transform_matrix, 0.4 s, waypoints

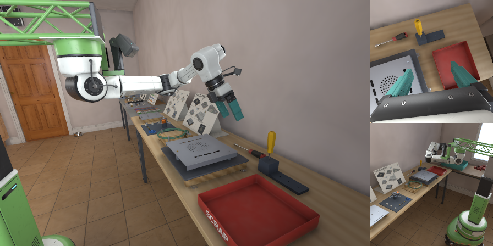R 834 -157 300, 42 -13 -90, -3 -99 13, 94. Base. Camera 487 -747 479, 25 92 -29, 96 -28 -5
matrix: 0.907 -0.029 0.420 0.834 0.030 -0.991 -0.133 -0.157 0.419 0.133 -0.898 0.300; gripper: 0.094
base: 0.000 0.000 0.000

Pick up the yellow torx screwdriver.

matrix: 0.907 -0.029 0.420 0.834 0.030 -0.991 -0.133 -0.157 0.420 0.134 -0.898 0.300
base: 0.060 -0.062 0.061
